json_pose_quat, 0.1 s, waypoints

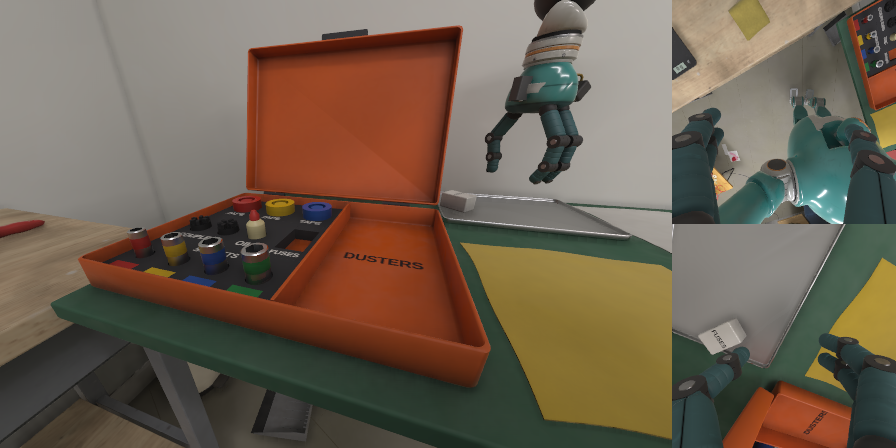R 252 -556 1011, 0 0 -100, -86 50 0, 73, tips 0 -46 145, 12 45 147, -12 45 147. L 290 234 1353, 0 0 -100, 0 -100 0, 126, tips 0 75 145, 12 -74 147, -12 -74 147. Base. Head -43 23. Camera 176 -63 1072, 67 -63 -39, -68 -73 0
{"right": {"position": [0.252, -0.556, 1.011], "rotation": [0.002, 0.499, -0.867, 0.001], "gripper": 0.073, "thumb": [0.000, -0.046, 0.145], "index": [0.012, 0.045, 0.147], "middle": [-0.012, 0.045, 0.147]}, "left": {"position": [0.290, 0.234, 1.353], "rotation": [0.000, -1.000, 0.000, 0.001], "gripper": 0.126, "thumb": [0.000, 0.075, 0.145], "index": [0.012, -0.074, 0.147], "middle": [-0.012, -0.074, 0.147]}, "base": [0.000, 0.000, 0.000], "head": [-0.750, 0.400]}

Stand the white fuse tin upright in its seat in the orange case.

{"right": {"position": [0.293, -0.601, 1.001], "rotation": [0.002, 0.570, -0.822, 0.004]}, "left": {"position": [0.289, 0.233, 1.353], "rotation": [-0.001, -1.000, -0.001, 0.000]}, "base": [0.000, 0.000, -0.001], "head": [-0.743, 0.399]}
